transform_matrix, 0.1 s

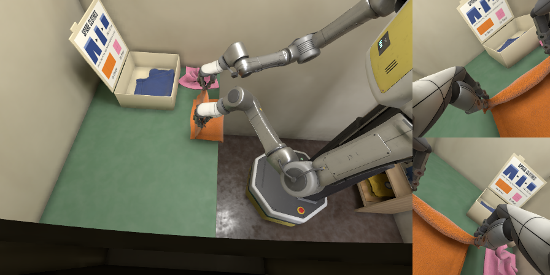R 680 -99 905, 12 3 -99, 96 24 12, 0, tips 17 43 135, 26 56 136, 6 56 136, -11 52 131. L 639 107 906, 12 2 -99, -98 -15 -12, 0, tips 17 -41 135, 27 -55 136, 6 -55 136, -11 -51 132. Base. Camera 520 609 1654, 10 -49 -87, -97 -25 3
right matrix: -0.238 0.964 0.118 0.680 0.971 0.236 0.027 -0.099 -0.002 0.121 -0.993 0.905; gripper: 0.000; thumb: 0.017 0.043 0.135; index: 0.026 0.056 0.136; middle: 0.006 0.056 0.136; ring: -0.011 0.052 0.131
left matrix: 0.150 -0.982 0.118 0.639 -0.989 -0.149 0.016 0.107 0.002 -0.119 -0.993 0.906; gripper: 0.000; thumb: 0.017 -0.041 0.135; index: 0.027 -0.055 0.136; middle: 0.006 -0.055 0.136; ring: -0.011 -0.051 0.132
base: 0.000 0.000 0.000

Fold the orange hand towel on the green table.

right matrix: -0.238 0.962 0.135 0.693 0.971 0.235 0.035 -0.095 0.002 0.140 -0.990 0.919; thumb: 0.022 0.079 0.118; index: 0.020 0.035 0.127; middle: 0.005 0.044 0.130; ring: -0.011 0.051 0.131
left matrix: 0.150 -0.978 0.143 0.652 -0.989 -0.148 0.023 0.109 -0.002 -0.145 -0.989 0.920; thumb: 0.022 -0.077 0.119; index: 0.020 -0.035 0.127; middle: 0.006 -0.043 0.130; ring: -0.011 -0.052 0.132
